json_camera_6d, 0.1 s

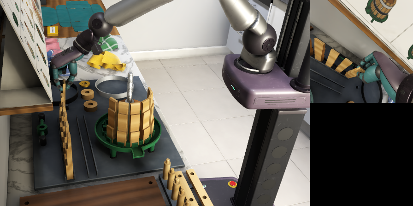R -298 -55 1204, -14 84 52, -94 5 -33, 3, tips 15 36 124, 23 54 125, 3 53 125, -10 40 61, -20 38 55. Base. Camera 791, 7 -84 -54
{"arm": {"position": [-0.298, -0.055, 1.204], "rotation": [0.304, 0.537, -0.787, -0.943, 0.052, -0.329], "gripper": 0.003, "thumb": [0.015, 0.036, 0.124], "index": [0.023, 0.054, 0.125], "middle": [0.003, 0.053, 0.125], "ring": [-0.010, 0.040, 0.061], "little": [-0.020, 0.038, 0.055]}, "base": [0.000, 0.000, 0.000]}

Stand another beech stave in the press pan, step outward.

{"arm": {"position": [-0.278, -0.072, 1.199], "rotation": [0.189, 0.553, -0.812, -0.966, -0.043, -0.254], "gripper": 0.000, "thumb": [0.018, 0.062, 0.112], "index": [0.020, 0.041, 0.119], "middle": [0.005, 0.041, 0.118], "ring": [-0.010, 0.040, 0.062], "little": [-0.020, 0.038, 0.054]}, "base": [0.000, 0.000, 0.000]}
